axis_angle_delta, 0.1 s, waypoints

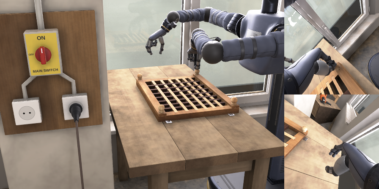R 493 -398 138, 0 0 -100, 100 -9 0, 40, tips 15 19 125, 24 74 125, 6 74 125, -10 41 66, -21 39 59. L 299 -228 80, 1 0 -100, 25 97 1, 0, tips 14 -43 123, 24 -50 125, 6 -51 124, -10 -41 62, -21 -40 56. Base. Camera 932 1356 587, -18 -91 -37, -98 20 -2

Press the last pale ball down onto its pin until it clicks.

right position: 0.2 -0.1 0.0; rotation: 0.82 0.56 0.10 0.1; thumb: 0.0 0.0 -0.1; index: 0.1 0.0 0.0; middle: 0.0 0.0 0.0; ring: 0.0 0.0 0.0; little: -0.1 0.0 -0.1
left position: 0.5 1.4 1.1; rotation: 0.33 0.08 -0.94 0.6; gripper: 2.2; thumb: 0.1 2.0 0.1; index: 0.2 -1.9 0.1; middle: 0.1 -2.0 0.2; ring: 0.0 0.0 0.2; little: 0.0 0.1 0.3
base: 0.0 0.0 0.0
